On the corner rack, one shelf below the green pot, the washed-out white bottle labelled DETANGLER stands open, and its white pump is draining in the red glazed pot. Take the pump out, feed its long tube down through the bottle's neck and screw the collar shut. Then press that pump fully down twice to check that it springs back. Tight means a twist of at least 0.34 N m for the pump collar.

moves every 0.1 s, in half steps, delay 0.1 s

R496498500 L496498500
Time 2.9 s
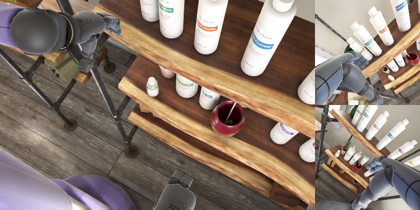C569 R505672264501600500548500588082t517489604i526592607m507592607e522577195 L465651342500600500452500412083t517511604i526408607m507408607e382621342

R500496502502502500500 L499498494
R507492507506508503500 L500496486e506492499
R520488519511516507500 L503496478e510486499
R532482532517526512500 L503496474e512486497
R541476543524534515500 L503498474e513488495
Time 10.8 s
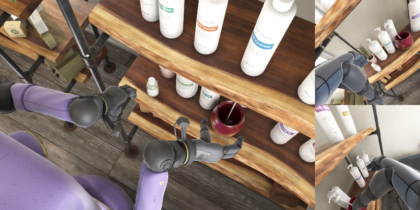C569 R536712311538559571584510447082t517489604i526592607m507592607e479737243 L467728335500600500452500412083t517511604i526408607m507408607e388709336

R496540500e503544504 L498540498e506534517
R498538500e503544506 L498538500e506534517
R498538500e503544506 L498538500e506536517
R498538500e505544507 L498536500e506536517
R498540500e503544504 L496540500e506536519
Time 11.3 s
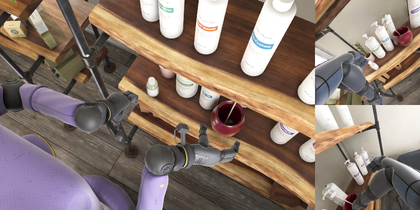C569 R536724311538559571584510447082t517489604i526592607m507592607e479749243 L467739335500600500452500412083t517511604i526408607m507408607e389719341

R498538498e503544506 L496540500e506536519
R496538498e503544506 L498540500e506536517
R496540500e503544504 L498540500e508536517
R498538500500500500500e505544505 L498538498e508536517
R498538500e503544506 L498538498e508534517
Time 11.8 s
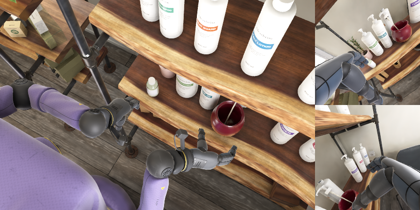C569 R536735311538559571584510447082t517489604i526592607m507592607e480761244 L467750335500600500452500412083t517511604i526408607m507408607e390729346

R498538500e503544504 L498538500e508534519
R496538498e503544504 L498538500e508534519
R498536498e505544507 L498536500e510534519
R498538498e505544507 L498538498e510534519
R498538500e503544504 L496538498e510532521
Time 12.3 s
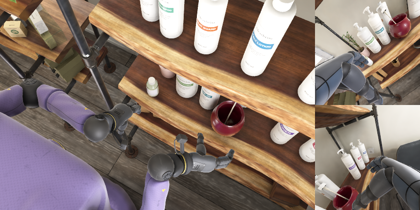C569 R536746311538559571584510447082t517489604i526592607m507592607e481773244 L467761335500600500452500412083t517511604i526408607m507408607e393738351

R496538500e503544504 L496538500e510530521
R496536500e503544506 L498536500e511526524
R498534498e507544509 L498532498e513522526
R498524500e512542516 L498526498e517518526
R500516502e512530514 L498516498502500498500e513506524
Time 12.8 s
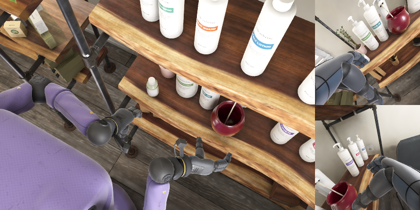C569 R536757311538559571584510447082t517489604i526592607m507592607e482787246 L467772335500600500452500412083t517511604i526408607m507408607e397746358

Re505514507 Le508490517
hold
hold
hold
hold
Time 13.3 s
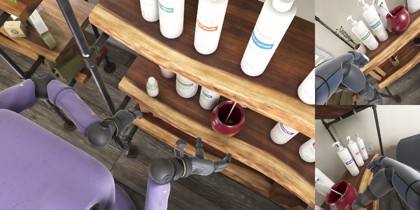C569 R536758311538559571584510447082t517489604i526592607m507592607e483789247 L467773335501600501452501412083t517511604i526408607m507408607e398745360

R505500511502500500500t500502501i500498500m500498500
R513500524502498502500t500511501i500488500m500488500
R525498545502494504500
R538498565501490506500t500513501i500488500m500488500e532486548
R550500583503488506500t500512500i500488500m500488500e541480557
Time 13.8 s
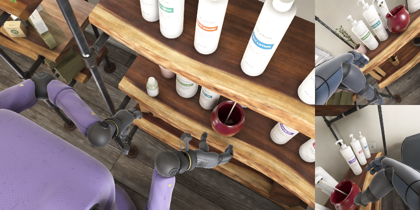C569 R540758318535559573585512449067t517499606i526582607m507582607e485788252 L467773335500600501452501412083t517511604i526408607m507408607e398745360

R557500594505488507500t500512500i500488500m500488500e541474563
R559500598505486509500t500511500i500488500m500488500e540468567
R559498598503486508500t500511500i500488500m500488500e538462565
R554498587503488506500t500510500i500495500m500495500e535462559
R545498576503490504500t500502500i500494500m500494500
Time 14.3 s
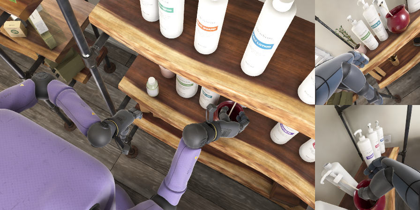C569 R555760344521559578589521460033t517515606i526564607m507564607e495780268 L467773335500600501452501412083t517511604i526408607m507408607e398745360

R532498552502492504500t500502500 L496498500
R518496532502496502500t500502499i500496499m500498499
R507496513502498500500t501514497i500490497m500495499
R500498504t500504499i500497499m500498499
Rt501510498i500492498m500496499
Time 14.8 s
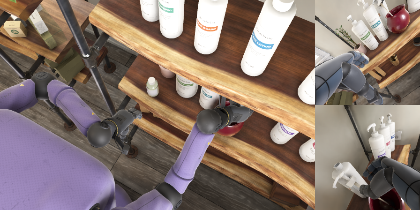C569 R562760354515558580591524465017t517524604i526557606m507557606e500774277 L467773335500600500452501412083t517511604i526408607m507408607e398745360

Rt499495501i500504501m500504501
Ri500504501m500504501
hold
R498496500
R498500504
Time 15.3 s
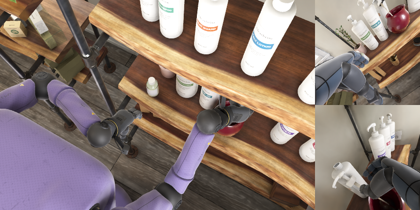C569 R562760354515558580591524465022t517522605i526560606m507560606e500774277 L467773335500600500452501412083t517511604i526408607m507408607e398745360

R499504508
R502512516
R503518523502500500500
R503522525
R503520525
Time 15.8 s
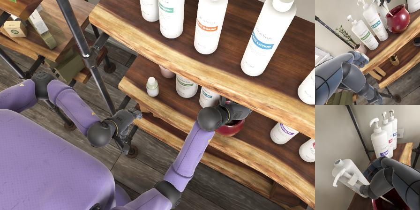C569 R562764358515557580590525465023t516521605i526560606m507560606e499774278 L467773335500600500452501412083t517511604i526408607m507408607e398745360

R502512518e507492505
R501506512502502500500e512492499
hold
R498500500
hold
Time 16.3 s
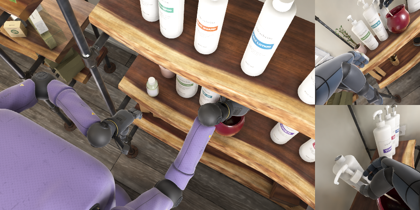C569 R563767362516557581590525465023t516521605i526560606m507560606e500773279 L467773335500600500452501412083t517511604i526408607m507408607e398745360

Rt500505500i500495500m500495500
R498496500
Ri500495500m500495500
Rt500503500i500495500m500495500
Rt500503500i500495500m500495500
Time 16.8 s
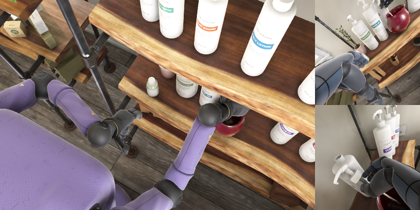C569 R563767362516557581590525465014t517525605i526555606m507555606e500773278 L467773335500600500452501412083t517511604i526408607m507408607e398745360

Rt500503500i500495500m500495500
Rt500503500i500495500m500495500
Rt500503500i500495500m500495500
Rt500499500i500501500m500495500
Rt500503499i500498499m500499499
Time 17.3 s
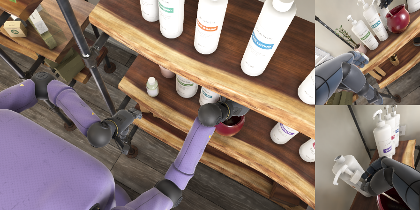C569 R563767362516557581590525465005t517527606i526548607m507548607e500773278 L467773335500600500452501412083t517511604i526408607m507408607e398745360

Rt501509498i500496498m500498499
Rt502514496i500493496m500497498
hold
Rt501513496i500491496m500495498
Rt501512496
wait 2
R497490496502500498500 Lt500489501i500512500m500512500
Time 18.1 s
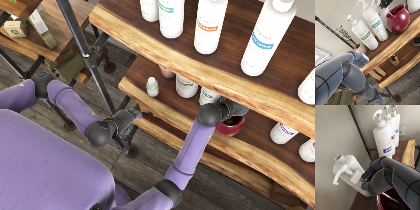C569 R563767362516557581590525465003t517529605i526548606m507548606e500773279 L467773335500600500452501412083t517511604i526408607m507408607e398745360

R495484493504500497500
R492472487511500495500 Lt500487501i500511500m500511500
R490462481515500494500 Lt500492500i500506500m500506500
R487452476519500490500 Lt500489501i500507500m500504500
R485446472524500487500 Lt500496500i500504500m500504500
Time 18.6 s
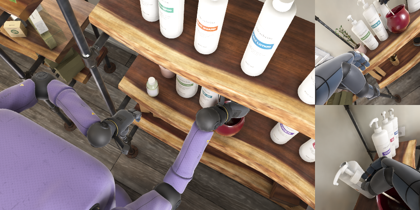C569 R562761359518549585591524467003t516529605i526548606m507548606e499775276 L467773335500600500452501412059t517496606i526421607m507421607e398745360

R484444468526500487500 Lt500498500i500505500m500505500
R482442466528500487500e489518473 Lt500488499i500509499m500505500
R480440463530500485500e487518470 Lt500500499i500502500m500502500
R479442459532502484500e482520470 Lt500488499i500509499m500505500
R477442455534502482500 Lt500506500i500498500m500498500
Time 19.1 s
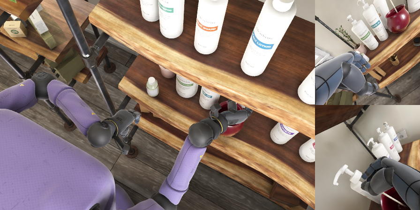C569 R558746351523523594594520472003t516529605i526548606m507548606e496780269 L467773335500600500452501412044t517488605i526428607m507428607e398745360

R476444453536500482500e479520461 Li500498500m500498500
R476446451538500482500e483518454
R474450450539500480500e481518455
R470456448530498484500e479516457
R467464444520494486500e482512451
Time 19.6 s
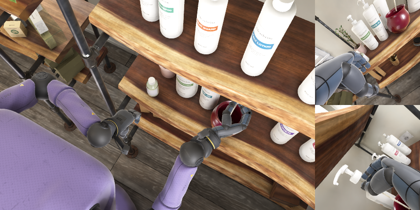C569 R553731338524487596596513477003t516529605i526548606m507548606e490785258 L467773335500600500452501412050t517492606i526427607m507427607e398745360

R459478439505492491500e494506435 L500498500498500500500e497492506
R455498440493492495500e499502421 L502502500494498497500e495488511
R452522450480496500500 L504504502489498493500e490488517
R452546460474504501500 L506508503481498490500e483490520
R455572472474514501500 L506510501477498489500e478496519
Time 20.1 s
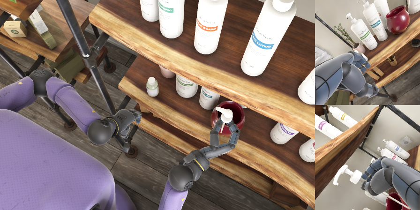C569 R542731323519490598598508482003t516529605i526548606m507548606e487787240 L468774335504600494453497412050t517492606i526427607m507427607e397743362

R458586483476520501500e425512467 L506510501475496489500e474508513
R453592488478518501500e445502453 L506508497471496486500e473522509
R449590492478512501500e462496447 L504508497471496486500
R442586493477504503500e466492448 L503506492473496487500
R438582493479496504500e460490451 L501504490473498487500
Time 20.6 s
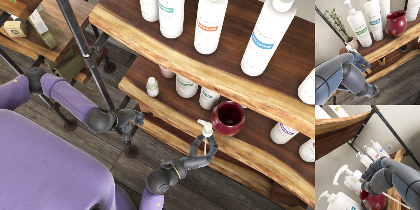C569 R530756319532512594595503468003t516529605i526548606m507548606e472789227 L470777334515594471455480413050t517492606i526427607m507427607e390746365

R432578494479488504500e458486451 L499502488475498489500
R426576497479480504500e466482450 L497500490479498491500
R424570499481474504500e482478447 L499498492485498492500
R422568499481470504500e484476450 L499500494491498495500
R417562500482466502500
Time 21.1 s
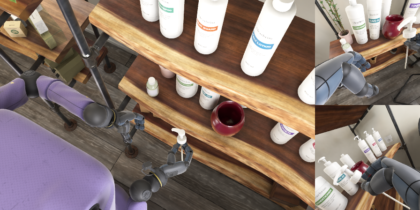C569 R510777318516530594599501483003t516529605i526548606m507548606e462784212 L471778331524585454454468417050t517492606i526427607m507427607e384752365

R415560500482462502500
R415560502482460500500
R417556502484460500500
R423548501486462500500e549486482
R436540500488468499500e552490490
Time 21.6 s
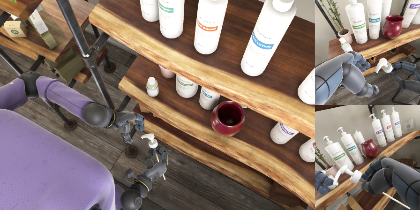C569 R487794318484545588598502518003t516529605i526548606m507548606e464778201 L471778331525585453454468417050t517492606i526427607m507427607e384753365

R455528503490476499500e538496499
R472514501494486499500e524498503
R486504500498492500500e514500502
R494500499e508500503
hold
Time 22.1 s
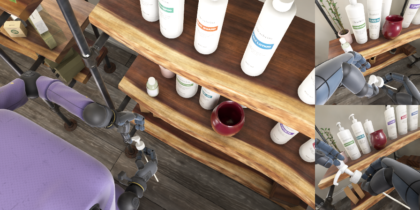C569 R478800318470550581594503533003t516529605i526548606m507548606e472776200 L471778331525585453454468417050t517492606i526427607m507427607e384753365

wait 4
R500496500
hold
R500498500
hold
hold
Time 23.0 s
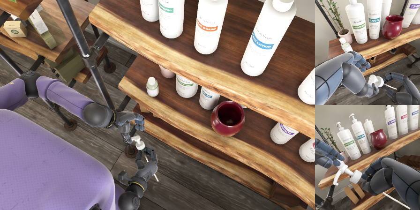C569 R478800318470550581594503533003t516529605i526548606m507548606e473776200 L471778331525585453454468417050t517492606i526427607m507427607e384753365

L498500498t500499500i500501500
L498504498498500498500t500492500i500505500m500503500
L499514494t500498500i500501500m500501500
L499522490498500496500t500489499i500507499m500504499
L504532482t500502500i500501500m500501500
L507538479498500498500
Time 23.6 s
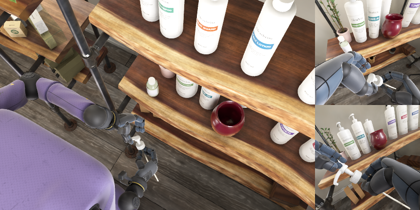C569 R478800318470550581594503533003t516529605i526548606m507548606e473776200 L471781330526584452454468418042t517488606i526430606m507430606e383755364

L509534477i500498500m500498500
L509528479
L506518487
L501508494
L498502498
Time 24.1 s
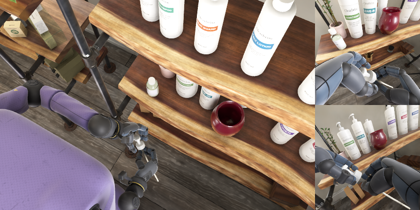C569 R478800318470550581594503533003t516529605i526548606m507548606e473776200 L473790325527583452453467418045t517490606i526429606m507429606e384760360

hold
hold
Lt500494500i500505500m500505500
Rt503512496
Li500505500m500505500
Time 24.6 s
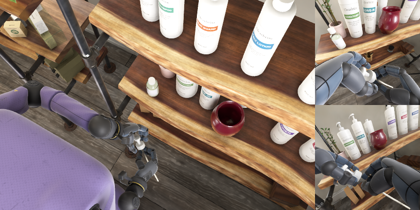C569 R478800318470550581594503533003t516529605i526548606m507548606e473776200 L473790325527583452453467418041t517488606i526431606m507431606e384760359

Lt500496500i500505500m500505500
Lt500496500i500505500m500505500
Li500505500m500505500
Lt500496500i500505500m500499500
Lt500496500i500499500m500499500
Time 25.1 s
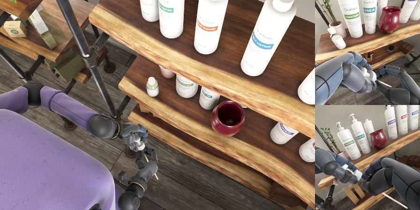C569 R478800318470550581594503533003t517529605i526548606m507548606e473776200 L473790325527583452453467418028t517482606i526438606m507438606e384760359

Lt500496500m500498500
Lt500495500
Lt500495500
Lt500494498i500506499m500503499
Lt502480493i500516495m500510498
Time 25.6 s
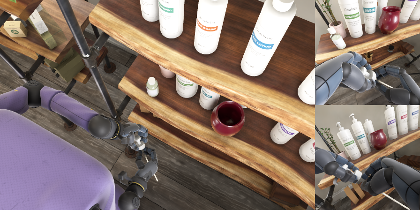C569 R478800318470550581594503533003t517529605i526548606m507548606e473776200 L473790325527583452453467418026t517477606i526436607m507436607e384760359

Lt504468485i500525490m500515496
Lt504466483i500526488m500515495
Lt504466483i500526488m500515495
hold
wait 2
Le499508492
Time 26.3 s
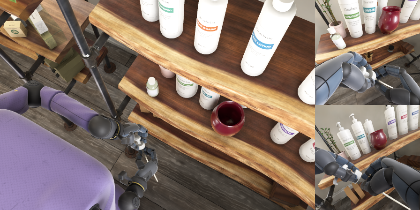C569 R478800318470550581594503533003t517529605i526548606m507548606e473776200 L473790325527583452453467418021t517475605i526438606m507438606e384760359

Rt501512496i500492496 Le495530475
Le493546459
Le494550449
L498496500500498500500e495546445
Le497544443
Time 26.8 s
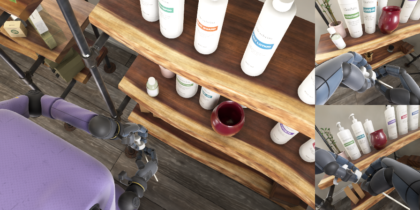C569 R478800318470550581594503533003t517529605i526548607m507548607e473776200 L474790325527583452453467418021t517475605i526438606m507438606e383768352

Le497540441
Le500534437
Le502530436
L498498500e502522448
Le501510474
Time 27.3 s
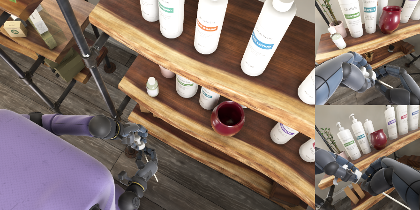C569 R478800318470550581594503533003t517529605i526548607m507548607e473776200 L474790325527583452453467418021t517475605i526438606m507438606e382779335

hold
hold
Rt500506498i500496498m500498499
Rt501500500i500501500m500501500
Rt500498500i500502500m500502500
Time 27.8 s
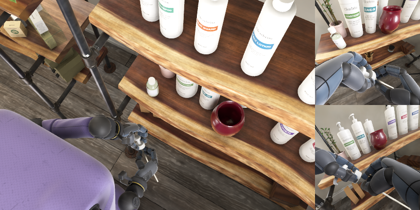C569 R478800318470550581594503533004t517529605i526548607m507548607e473776200 L474790325527583452453468418021t517475605i526438606m507438606e382780332

Rt500496500i500504500m500504500
Rt500495500i500507500m500507500
Rm500506500
Rt500499500m500503500
Ri500501500
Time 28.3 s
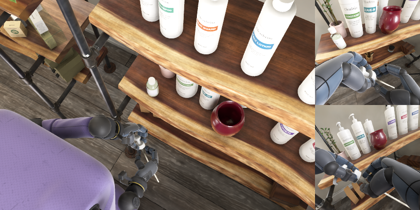C569 R478800318470550581594503533017t517523605i526556607m507556607e473776200 L474790325527583452453468418021t518475605i526438606m507438606e382780332

R500494496t500490500i500511500m500511500
R501490490t500478500i500523500m500520500
R506484481500502500500t500468499i500533499m500530500
R513474473500504498500t500474498i500526499m500526499
R527464477502508496500t500484498 L494496499500502500500
R540456487504514497500 L486492500502508498500e490498519
